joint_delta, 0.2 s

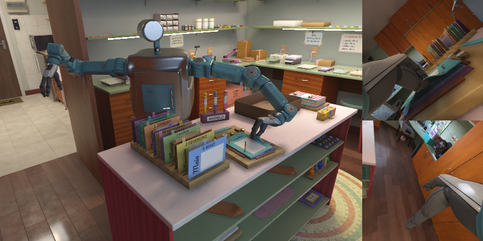R joints -42 83 84 113 87 -84 16, 432 -477 1049, 0 0 -100, 100 0 0, 96, tips 15 -12 123, 21 106 124, 4 106 125. L joints 81 80 -112 49 18 83 58, 456 539 854, 41 -50 -76, -50 58 -65, 2, tips 15 -37 125, 21 -53 126, 4 -54 125. Torso joints 215. Base. Camera 1563 395 1385, -91 -17 -38, -17 99 -3

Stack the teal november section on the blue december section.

L500500500500500500500504t500502499i500496500m500496500 B500500500
